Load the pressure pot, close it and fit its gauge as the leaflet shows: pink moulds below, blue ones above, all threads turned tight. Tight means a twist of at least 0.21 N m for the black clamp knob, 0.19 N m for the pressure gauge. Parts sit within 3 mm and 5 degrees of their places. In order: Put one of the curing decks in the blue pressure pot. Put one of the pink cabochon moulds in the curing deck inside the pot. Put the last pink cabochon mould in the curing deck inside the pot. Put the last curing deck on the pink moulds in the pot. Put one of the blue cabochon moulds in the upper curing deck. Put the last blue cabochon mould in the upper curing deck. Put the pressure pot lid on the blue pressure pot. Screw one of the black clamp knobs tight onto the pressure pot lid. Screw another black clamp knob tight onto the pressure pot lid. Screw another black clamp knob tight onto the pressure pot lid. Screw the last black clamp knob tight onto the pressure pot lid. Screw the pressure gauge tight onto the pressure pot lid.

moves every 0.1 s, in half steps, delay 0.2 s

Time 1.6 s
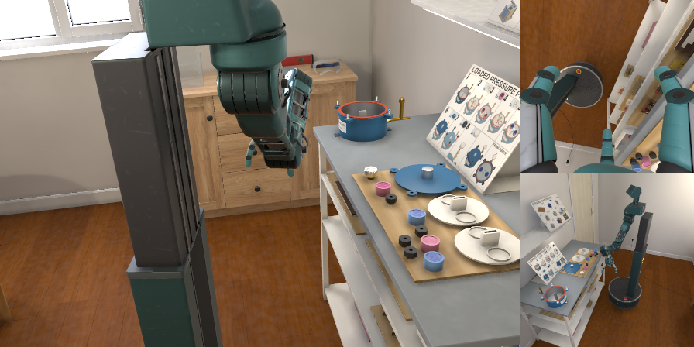C526 R501662601500600500600500492148t500416653i573542653m427542653e506625539

hold
R514500499500506500500t500506500i495497500m505497500
R535502499500514500500t500512500i490494500m510494500
R561504498499522499500t500511500i490494500m510494500
R581504496499530499500t500509500i491495500m509495500
R594504493499534499500t500506500i491495500m509495500
R600506487500536500500t500505500i491495500m509495500
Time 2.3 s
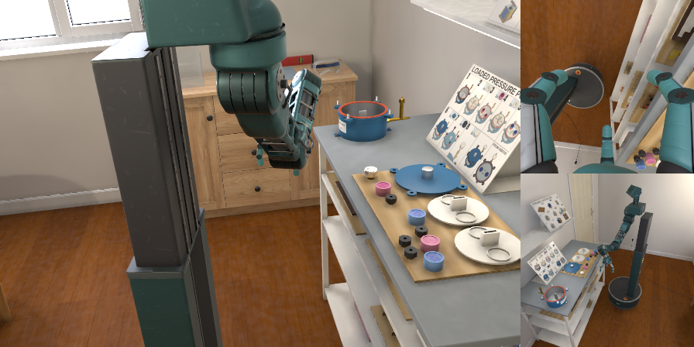C526 R510662601501600499598499481128t500428653i562536653m438536653e509625538

R602506481500538500500t500505500i491495500m509495500
R602506478499538499500t500507500i491495500m509495500
R602504472500538497500t500508500i491495500m509495500
R602504470500538497500t500508500i490494500m510494500
R598506464499538499500t500508500i490494500m510494500
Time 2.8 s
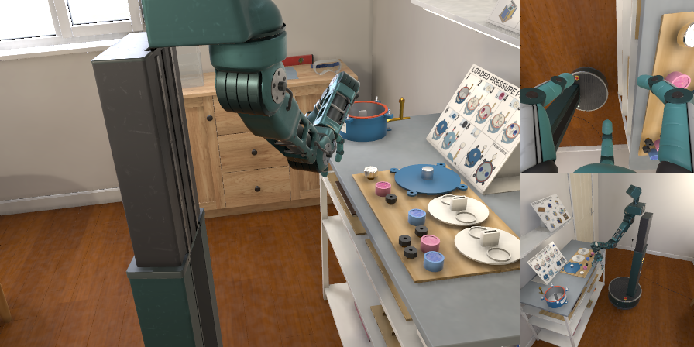C526 R536664596500600498586499449101t500437653i549528653m451528653e521625533

R598506461499538499500t500508500i490494500m510494500
R596504454499538499500t500508500i489494500m511494500
R596504452501540499500t500509500i489494500m511494500
R593506446501540499500t500512500i490494500m510494500
R591506442499538499500t500512500i495497500m505497500
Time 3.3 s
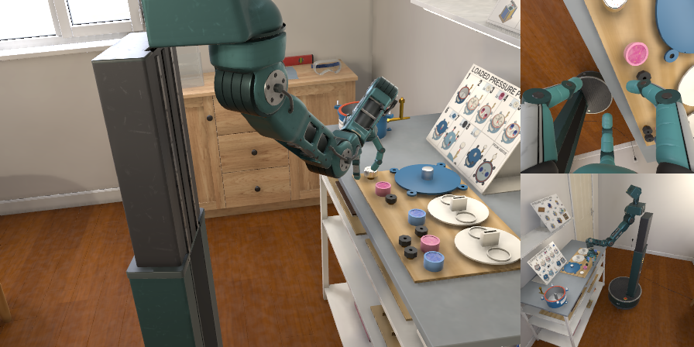C526 R562665586500600497564498423070t500450653i534520653m466520653e531625526

R588504439499538499500t500513500i497498500m503498500
R588504436500538500500t500504499i495497498m505497498
R585506431501538499500t500511496i484491493m516491493
R582504426501538499500t500502500i499499500m501499500
R577504422500538497500t500509498i493496498m506496498
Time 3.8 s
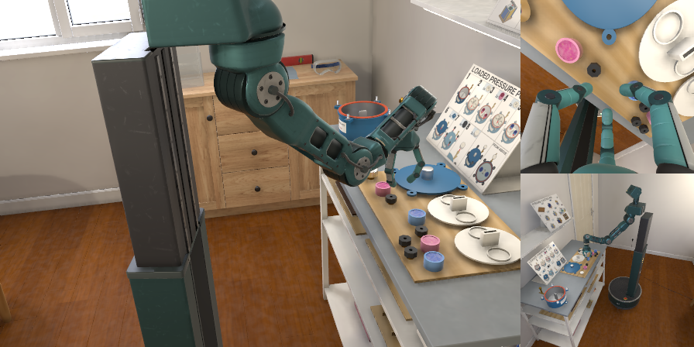C526 R585666570499600498533498406044t500466652i525514652m475514652e540625516

R574504419499538499500t500499502i508505503m492505503
R570504418500536500500
R570504415501536499500
R565504411501538499500
R561504407501538499500
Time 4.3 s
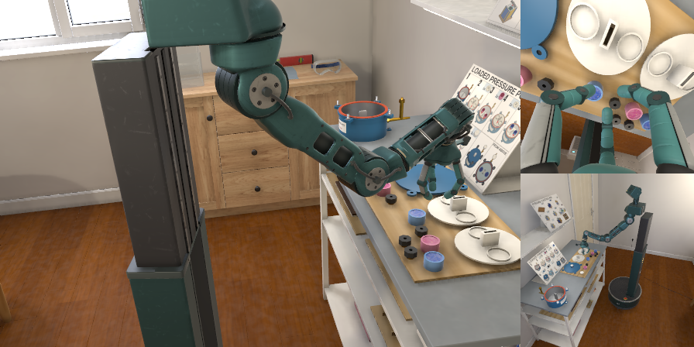C526 R604667548499600499500499400041t500470652i524514652m476514652e547626505

R554504409501536499500
R547504413500532497500
R538502424499528499500
R530502439500522500500
R519500461500514500500
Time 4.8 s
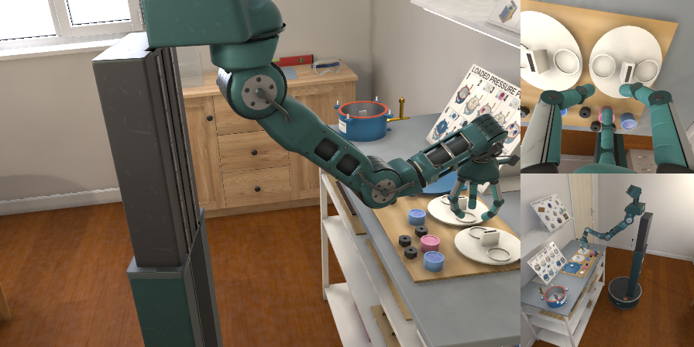C526 R619669525500600500468500405044t500470653i526515652m474515652e551626494

R507500483
hold
hold
hold
hold
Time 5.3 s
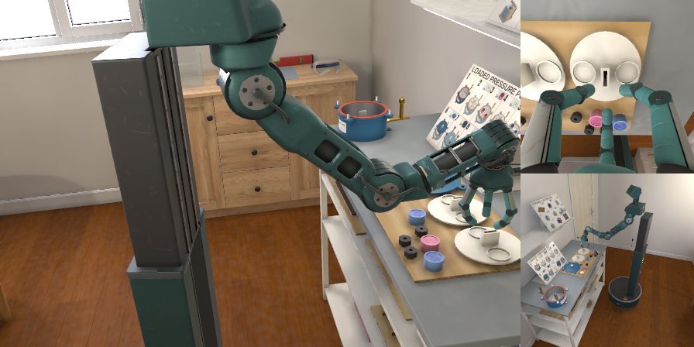C526 R622669518499600500460500408044t500470653i526515652m474515652e552626490

R507516504500502500500
R513532506
R510544506
R506546505
R501540501501500499500
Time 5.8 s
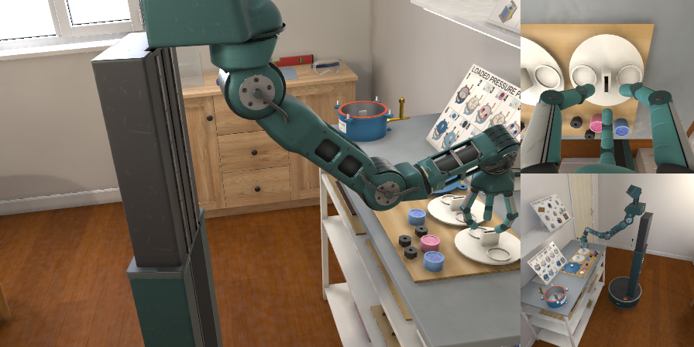C526 R623673519499600500459500409044t500470653i526515652m474515652e552626490

R500530500
R499516499
R500506500
hold
hold
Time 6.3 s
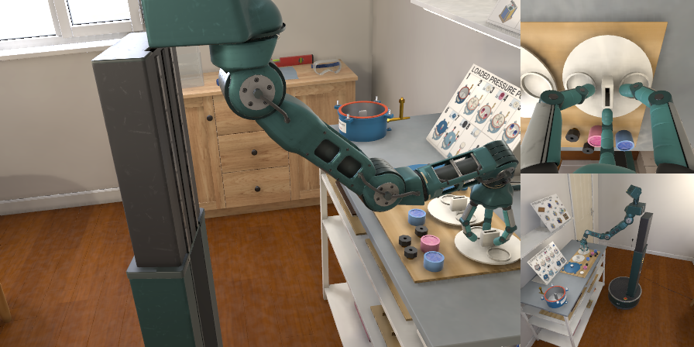C526 R624681519500600500459500409044t500470653i526515652m474515652e552626490

Rt500503500i498499500m502499500
Rt500509500i493496500m507496500
Rt500513500i490494500m510494500
Rt500513500i490494500m510494500
Rt500506500i491495500m509495500
Rt500505500i496497500m504497500
Rt500503499i498499499m502499499
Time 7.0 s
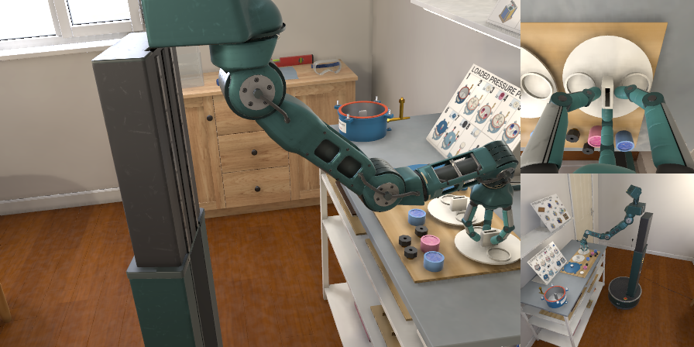C526 R624681519500600500459500409022t500482653i517510652m483510652e552626490

Rt500508497i493496496m507496496
Rt500511494i487493492m512493493
Rt500512494i486492492m513492492
R500496500
R498478496m512493493
R495460490
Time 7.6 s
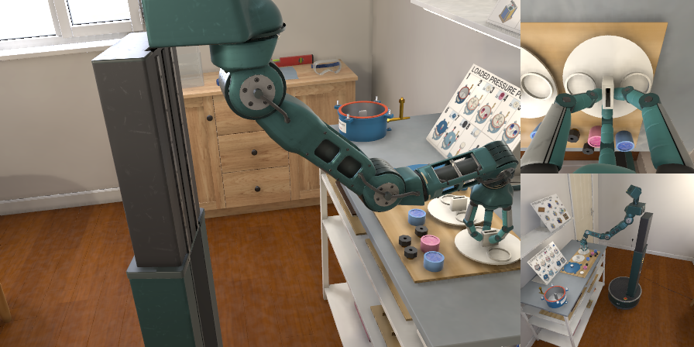C526 R624681519500600500459500409015t500485652i515509652m486508652e552626490

R488446471500504500500t500507496i491494495m507496496
R478442446500508500500
R467448420500512500500t500509495i489493494m509495495
R459456408499514501500t500510495i488493493m510494494
R456466399499514501500t500511495i487492492m512493494
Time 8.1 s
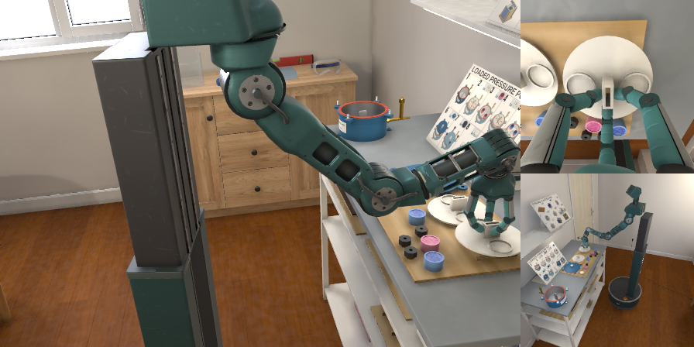C526 R621671513501600500457500410016t500485652i515509652m486508652e550629487

R455472396499516501500i487492492
R455476394499518501500i487492493
R455476394499518501500i487492493
R455476394500518503500
R455478394500516503500
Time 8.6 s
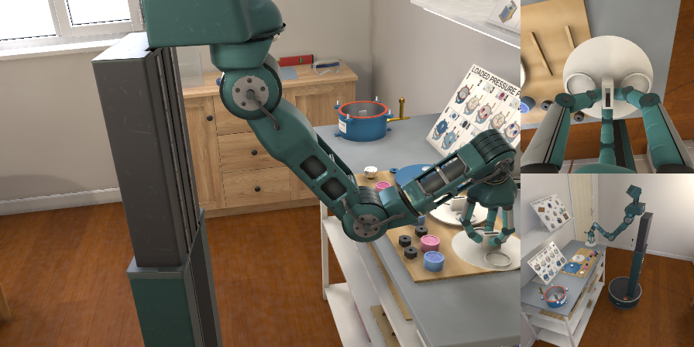C526 R610662488501600500445500416015t500485652i515508652m486508651e542636476

R459482402500514500500
R464488414500510500500
R472496432499506501500
R480504453499504501500
R490506475
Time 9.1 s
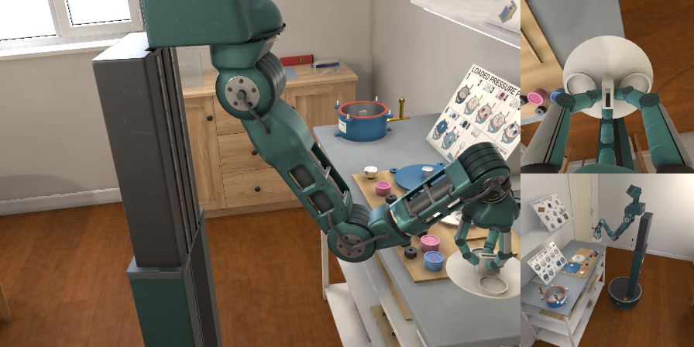C526 R598657462501600501434501425015t500485652i515508652m486508652e536638465

hold
R500500500
hold
Ri487491493m511494494
Ri487491493 B500500502
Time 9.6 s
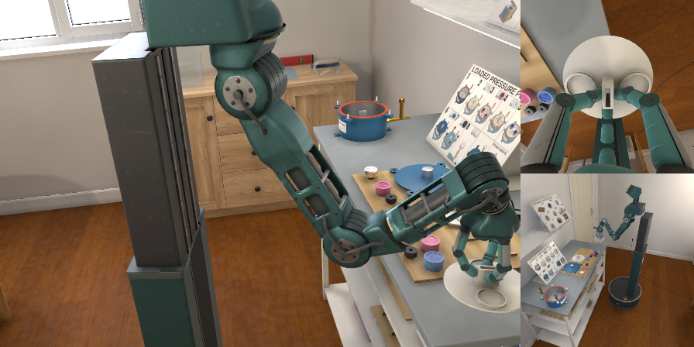C526 R595658456500600500433500426015t500485652i515508652m486508652e534639462

Ri487491493 B500500507
Ri487491492 B500500512
Ri487491492 B500500518
Ri487491492 B500500522
Ri487491493 B500500527
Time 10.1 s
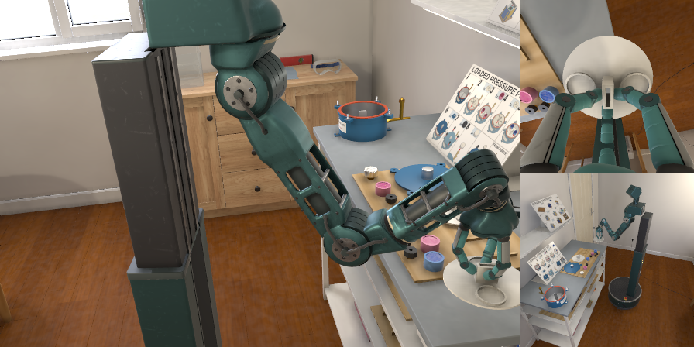C526 R596658459500600500435500424015t500485652i515508652m486508652e534639463

Ri487491493 B500500532
Ri487491493 B500500536
Ri487491492 B500500541
R500500503i487490492 B500500545
Ri487490492 B500500550
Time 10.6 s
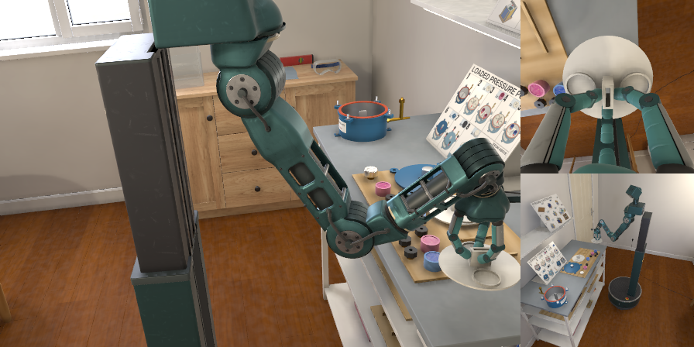C526 R598658472500600500444500417015t500485652i515509652m486508652e536639469

Ri487490492 B500500554
Ri487490492 B500500557
Ri487490492 B500500561
Ri487490492 B500500565
Ri487490492 B500500569
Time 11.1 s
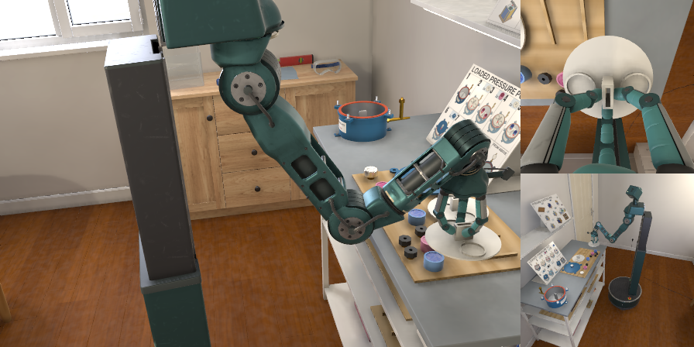C526 R597658496500600500460500408015t500485652i515508652m486508652e536639481

R499498501i487490492 B500500572
Ri488490492 B500500574
Ri488490492 B500500577
Ri488490492 B500500579
Ri488490493 B500500582
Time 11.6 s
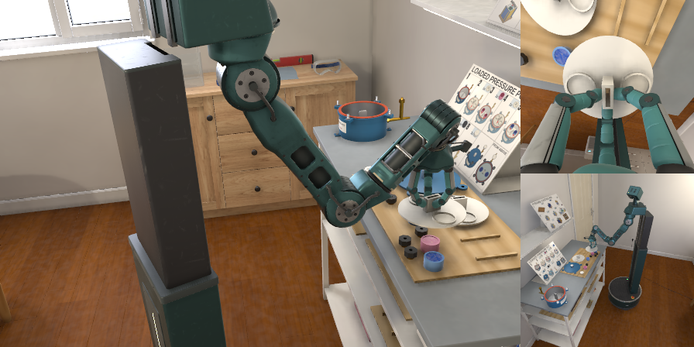C526 R588658528500600500485500401015t500485652i515508652m486508652e534639497

Ri488490493 B500500584
Ri488490493 B500500586
Ri488490492 B500500588
Ri488490492 B500500590
Ri488490492 B500500590
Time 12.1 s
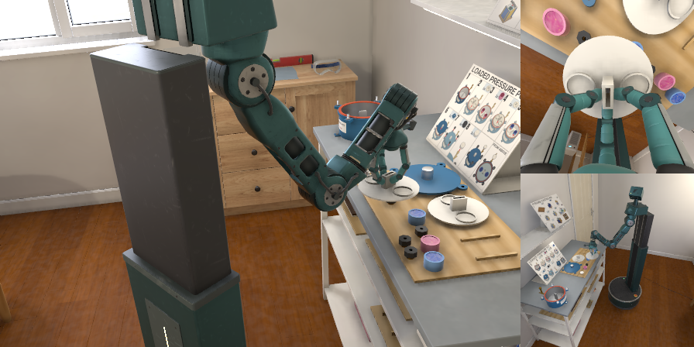C526 R569658560500600500515500401015t500485652i515508652m486508652e526639514

Ri488490493 B500500590
Ri488490493 B500500591
Ri488490493 B500500592
Ri488489493 B500500592
Ri488489493 B500500591
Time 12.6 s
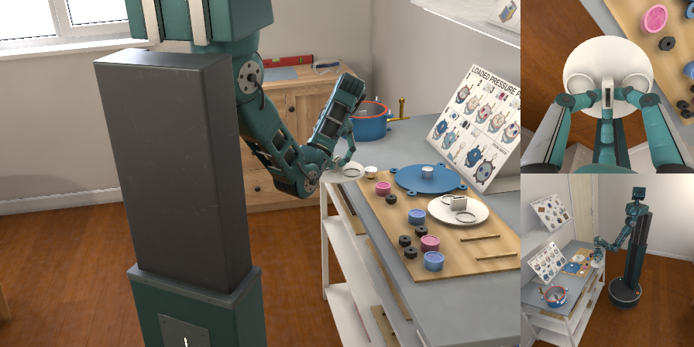C526 R538658586500600500546500411015t500485652i515508652m486508652e512639529

Ri488489493 B500500590
Rt501511495i488489492 B500500589
Rt501511495i488489492 B500500588
Rt501511495i488489492 B500500587
Rt501511495i488489492 B500500585
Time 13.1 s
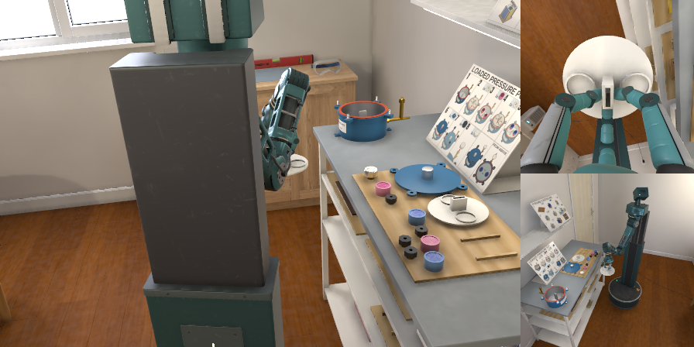C526 R500658602500600500572500431015t500485652i515508652m486508652e494639540

Rt501511495i488489492m510494495 B500500582
Rt501511495i488489492 B500500580
Rt501511495i488489493 B500500578
Ri488489492 B500500575
Ri488489492 B500500572
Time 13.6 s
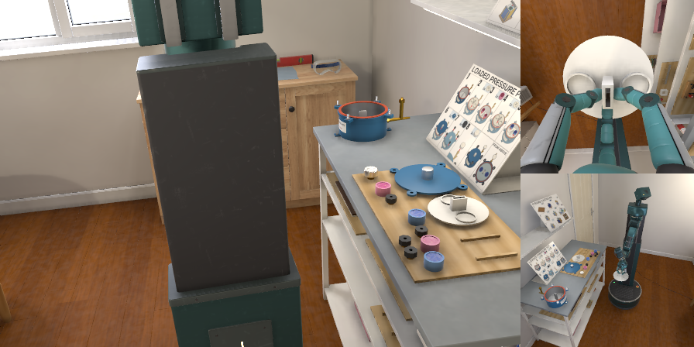C526 R462658604500600500589500455015t500485652i515508652m486508652e475639543

Rt501511495i488489492 B500500568
Ri488489492 B500500565
Ri488489492 B500500561
Ri488489492 B500500558
Ri488489492 B500500553
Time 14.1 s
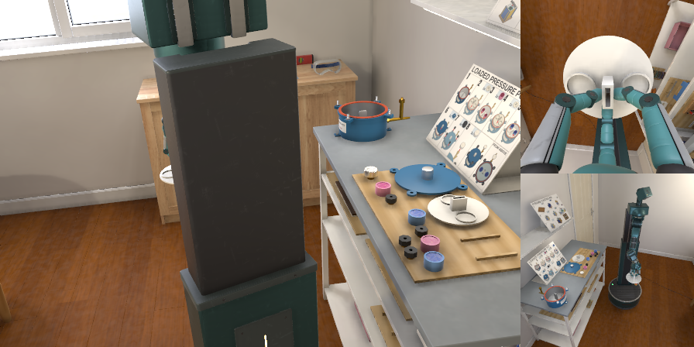C526 R432658598500600500598500479015t500485652i515508652m486508652e459639542

Ri488489492 B500500549
Ri488489492 B500500545
R503500500t501511494i488489492 B500500541
Rt501511494i488489492 B500500536
Rt501511494i488489492 B500500531
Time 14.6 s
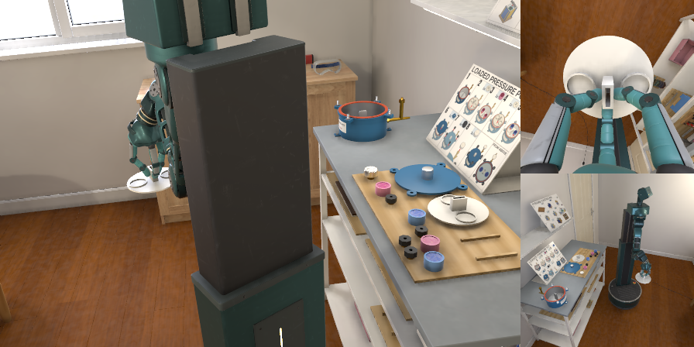C526 R411658588500600500600500497015t500485652i515508652m486508652e447639538

Rt501511495i488489492 B500500527
Rt501511495i488489492 B500500522
Rt501511495i488489492 B500500517
R501498501t501511495i488489492 B500500511
Rt501511495i488489492 B500500507
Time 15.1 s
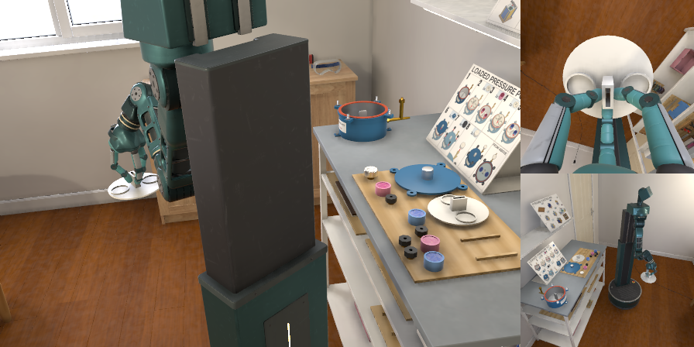C526 R401658581500600500600500507015t500485652i515508652m486508652e441639535

Rt501511495i488489492 B501500501
Rt501511495i488489492 B505500494
Rt501511494i488489492 B511500485
Rt501511494i488489492m510494495 B519500477
R499502504t501511494i488488492 B526499468
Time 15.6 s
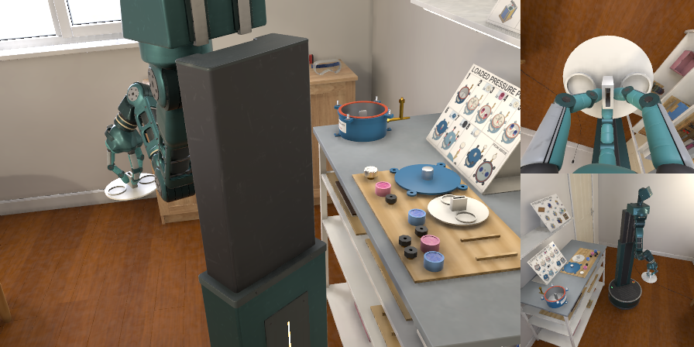C526 R400657582500600500600500508015t500485652i515508652m486508652e440639535

Rt501511495i488488492 B533499460
R500502506500502500500t501511495i488488492 B539498453
Rt501511495i488488492 B544498447
Rt501511495i488488492 B549497440
Rt501511495i488488492 B554497435
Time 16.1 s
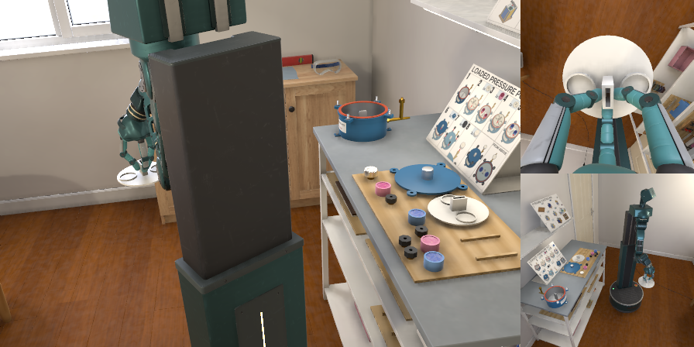C526 R404658604500600500600500494015t500485652i515508652m486508652e438639549

Rt501512495i488488492 B560496429
Rt501512495i488488492 B563496425
Rt501511494i488488492 B566495421
Rt501511494i487488492 B568495417
Rt501511494i487488492 B571494415
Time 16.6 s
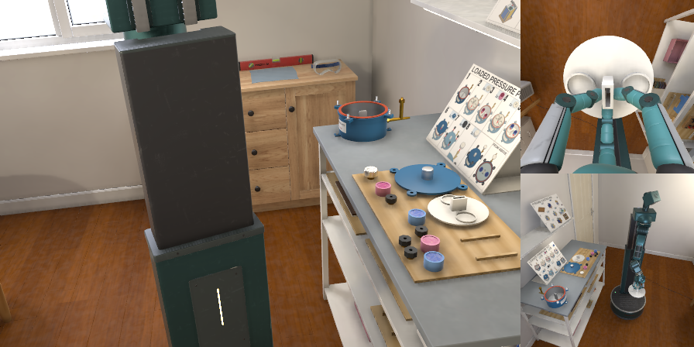C526 R420658641500600500595500469015t500485652i515508652m486508652e439639579

Rt501511495i488488492 B571494415
Rt501511495i487488492 B572494415
Rt501511494i487488491m509494495 B571494416
Rt501512494i488488491 B571494416
Rt501512494i488488491 B569494418
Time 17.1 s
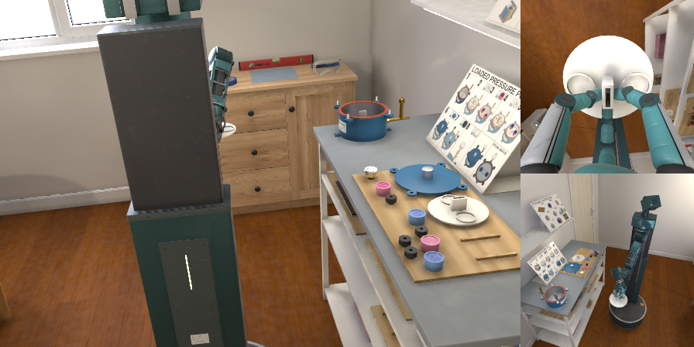C526 R451658681500600500581500441015t500485652i515508652m486508652e450639615

Rt501511495i488489492 B566494421
Rt501511495i488488492 B563495426
Ri488488492 B559495431
Rt501512494i488488492 B555496436
Rt501512494i488488492 B550496441
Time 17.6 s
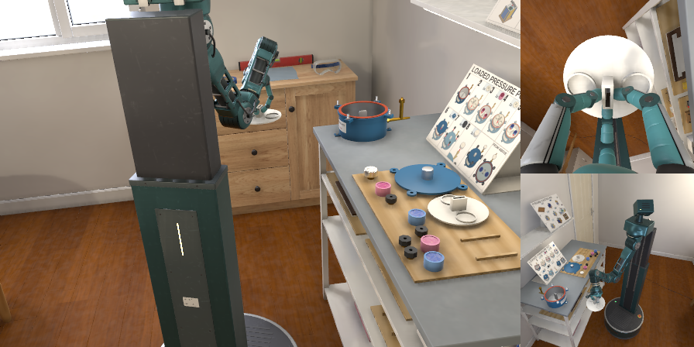C526 R491658707500600500560500420015t500485652i515508652m486508652e471639645

Rt501512494i488488492 B545497448
Rt501512494i488488492 B539497455
Rt501512494i488488492 B533498463
Rt501511494i488488492 B526498472
R497498497t501511494i488488492 B519499481
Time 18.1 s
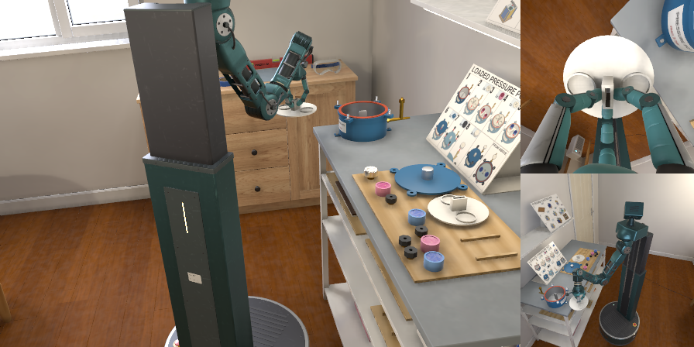C526 R523658718500600500543500410015t500485652i515508652m486508652e492639662

Ri488488492 B512499489
R496496499i488488492 B505499495
R496496499t501511495i488488492
Rt501511495i488488492
Rt501511495i488488492
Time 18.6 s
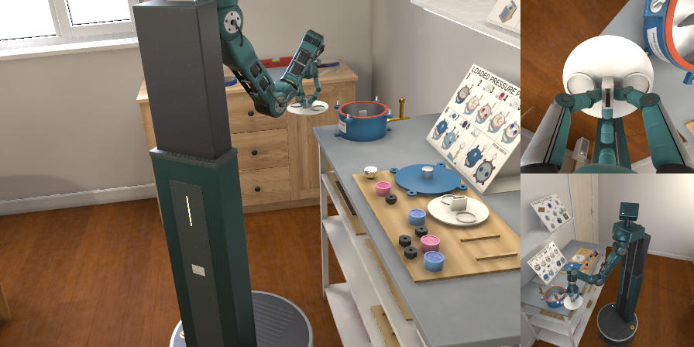C526 R531658721500600500538500408015t500485652i515508652m486508652e499639667

Rt501512494i488488492
Rt501512494i488488492
Rt501512494i488488492
Rt501512494i488488492
Rt501512494i488488492
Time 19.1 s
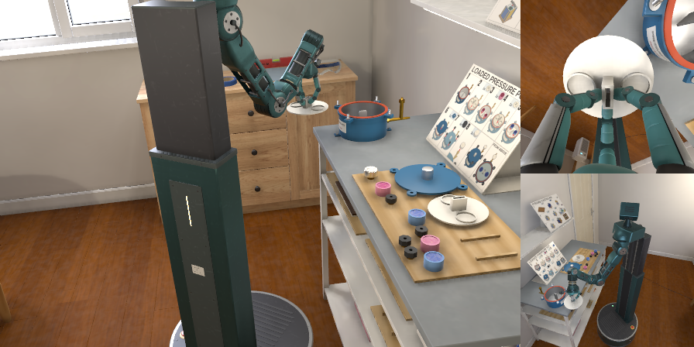C526 R531658720500600500538500407015t500485652i515508652m486508652e499639667

Rt501512494i488488492
Rt501512494i488488492
R500504500t501512494i488488492 B500500500
R500516500t501512494i488488492e500516500
R500532500t501512494i488488492e501534501
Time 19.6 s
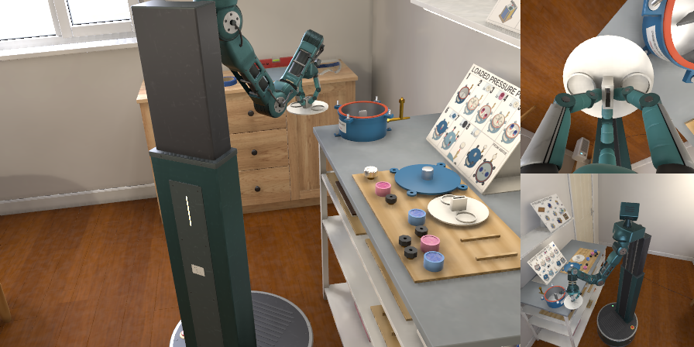C526 R531658720500600500538500407015t500485652i515508652m486508652e499639667

R500542500t501512494i488488492e501546501
R500540500t501512494i488488492e501544501
R500532500t501512494i488488492e501534501
R500516500t501512494i488488492e500518500
Rt501512494i488488492
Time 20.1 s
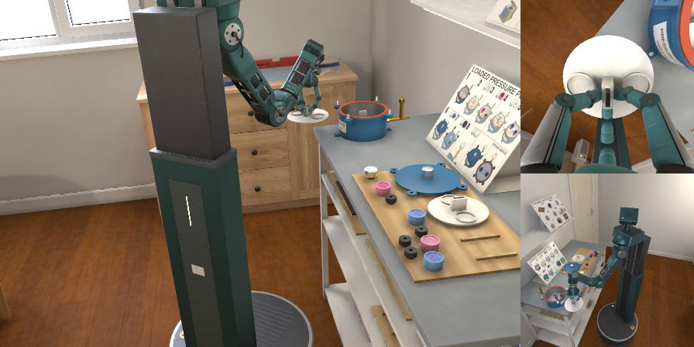C526 R531667720500600500538500407015t500485652i515508652m486508652e499647667

Rt501512494i488488492
Rt501512494i488488492
Rt501512494i488488492
R500498500500502500500t501512494i488488492
R500480500500514500500t501512494i488488492
R503458500500526500500t501512494i488488492
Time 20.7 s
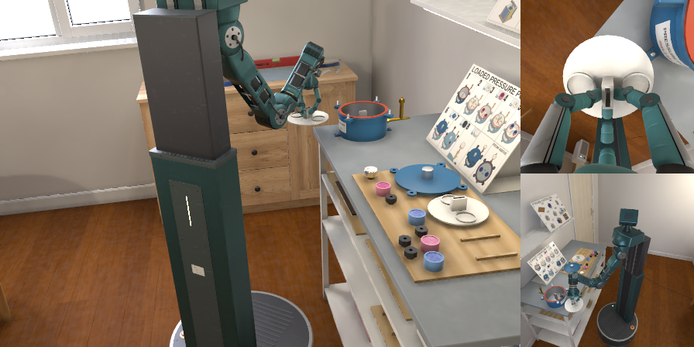C526 R531668720500600500537500407015t500485652i515508652m486508652e499649667

R508446499500534500500t501512494i488488492
R516446500500538500500t501512494i488488492
R523452501500538500500t501512494i488488492
R531456501500536500500t501512494i488488492
R555462498500528500500t501512494i488488492
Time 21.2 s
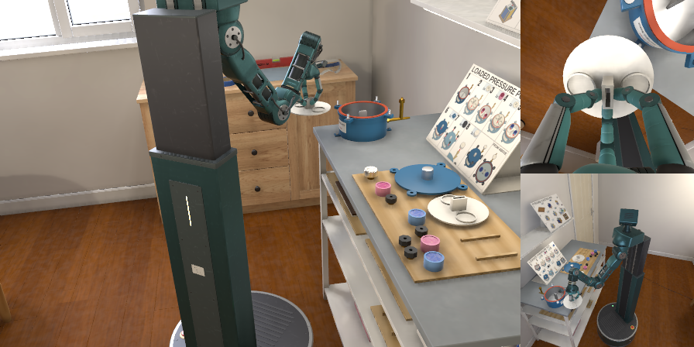C526 R534657720500600500512500401015t500485652i515508652m486508652e502647670

R582466498499518499500t501512494i488488492
R603480498499516499500t501512494i488488492
R609498498500518500500t501512494i488488492
R606512498500526500500t501512494i488487492
R602516499501534499500t501512494i488487492
